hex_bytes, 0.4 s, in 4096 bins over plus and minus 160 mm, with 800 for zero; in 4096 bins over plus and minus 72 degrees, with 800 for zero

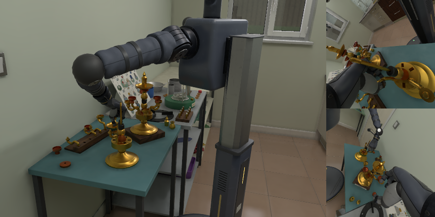R 65 244 1510, 0 100 0, -83 0 -55, 25, tips 15 19 124, 15 74 125, 6 44 74, -10 40 66, -21 40 59. L -200 486 1168, -14 98 17, -81 -1 -59, 1, tips 15 -35 124, 16 -57 126, 7 -45 62, -10 -43 56, -22 -42 51. Base. Camera 656, 1 33 94, 100 -3 0

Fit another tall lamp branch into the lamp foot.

800800800800800800BF580080080080080080080080080080080080080080080080A7FE82F800800800FFF800800800800800800800800800800800800800800800800800800
